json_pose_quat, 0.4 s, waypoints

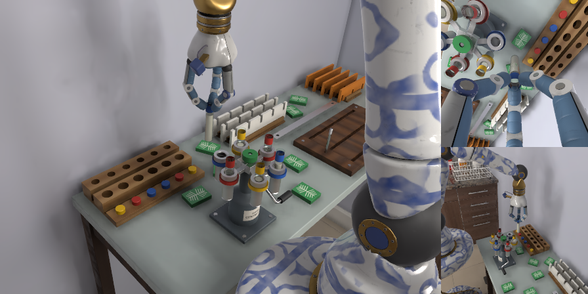R 472 -82 268, 2 -1 -100, 100 -1 2, 12, tips 0 -14 146, 12 7 146, -11 6 146. Base. Camera -12 408 653, 55 -60 -58, -71 -70 5
{"arm": {"position": [0.472, -0.082, 0.268], "rotation": [0.010, 0.712, 0.702, 0.001], "gripper": 0.012, "thumb": [0.000, -0.014, 0.146], "index": [0.012, 0.007, 0.146], "middle": [-0.011, 0.006, 0.146]}, "base": [0.000, 0.000, 0.000]}

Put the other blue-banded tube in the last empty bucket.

{"arm": {"position": [0.427, -0.073, 0.282], "rotation": [0.004, 0.715, 0.699, -0.002], "gripper": 0.000, "thumb": [0.000, -0.007, 0.143], "index": [0.002, 0.001, 0.141], "middle": [-0.001, 0.001, 0.141]}}
